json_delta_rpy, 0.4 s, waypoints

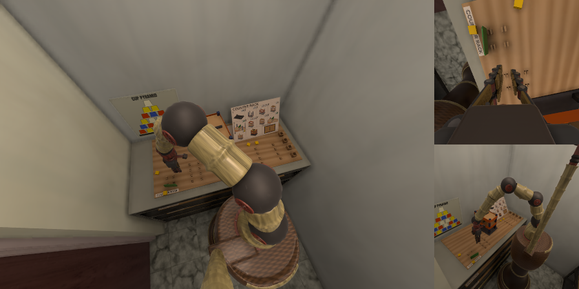R 471 327 156, 0 -1 -100, 99 -14 1, 20. Base. Camera 45 179 1053, 51 -14 -85, -26 -96 0

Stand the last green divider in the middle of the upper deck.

{"arm": {"position": {"x": -58.1, "y": 85.3, "z": -65.0}, "rotation": {"roll": 0.4, "pitch": 0.2, "yaw": -3.9}}, "base": {"forward": 0.0, "left": 0.1, "turn_left": 0.0}}
